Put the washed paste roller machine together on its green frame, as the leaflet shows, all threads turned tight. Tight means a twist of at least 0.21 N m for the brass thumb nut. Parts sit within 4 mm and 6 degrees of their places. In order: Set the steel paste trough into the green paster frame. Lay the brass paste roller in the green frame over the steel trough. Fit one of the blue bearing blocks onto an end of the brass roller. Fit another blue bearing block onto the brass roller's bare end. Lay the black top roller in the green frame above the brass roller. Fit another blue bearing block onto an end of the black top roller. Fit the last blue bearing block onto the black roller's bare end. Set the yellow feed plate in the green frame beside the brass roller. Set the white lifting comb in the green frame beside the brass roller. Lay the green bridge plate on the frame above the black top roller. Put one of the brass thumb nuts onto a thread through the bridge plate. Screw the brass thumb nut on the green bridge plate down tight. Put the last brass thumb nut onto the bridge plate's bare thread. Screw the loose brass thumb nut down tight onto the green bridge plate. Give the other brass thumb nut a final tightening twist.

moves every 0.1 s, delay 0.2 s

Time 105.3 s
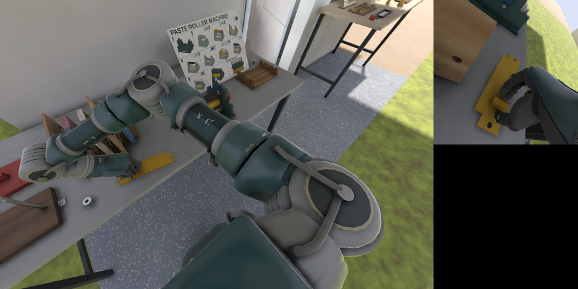C557 R417633305500600500588500547028t515525624i524568626m507568626r490540566l479539560e467561319 E461557

hold
Rt500502500i500496500m500497500
Rt500505500i500494500m500494500
Ri500493500e503507501
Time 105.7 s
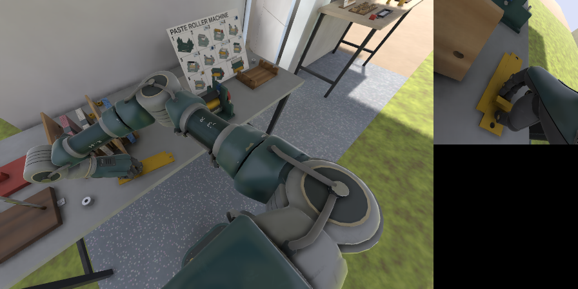C557 R417635305500600500588500547028t515525624i524568626m507568626r490540566l479539560e467565319 E461557

Rt500504500i500493500m500494500
Rt500504500i500493500m500494500
Rt499504500i500493499m500494499
Rt499504500i500492499m500494499
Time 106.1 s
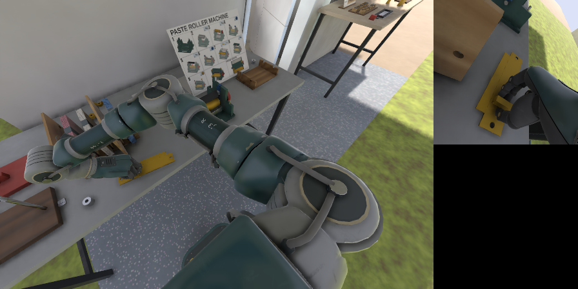C557 R417635305500600500588500547016t516530624i524561626m507561626r490540566l479539560e468567319 E461557

Rt499500500i500498500m500497500
Rt501506498i499497499m499498499l500500499
Rt501513496i498496498m499497498r500500497l500500498
R501499499t502517495i498494497m499495497l501500497
